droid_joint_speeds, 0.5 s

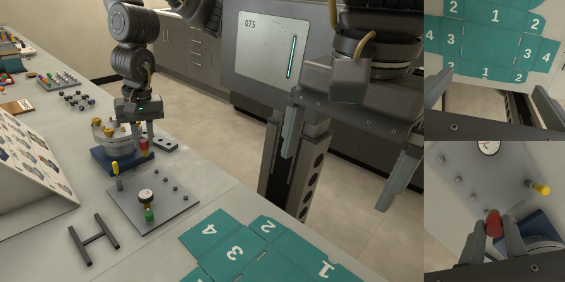R joints 120 12 -127 119 -50 12 -55, 444 -118 138, 0 1 -100, 92 -38 0, 24. L joints -26 139 40 121 -67 37 157, 424 345 323, 0 0 -100, 0 -100 0, 110. Torso joints 753. Base. Camera 696 438 517, -56 -63 -53, -76 65 3

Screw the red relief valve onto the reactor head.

[0.18, 0.48, 0.03, 0.13, -0.24, 0.15, -2.23, 1.00, 0.00, 0.00, 0.00, 0.00, 0.00, 0.00, 0.00, 0.00, 0.001, 0.000, 0.000, 0.000]
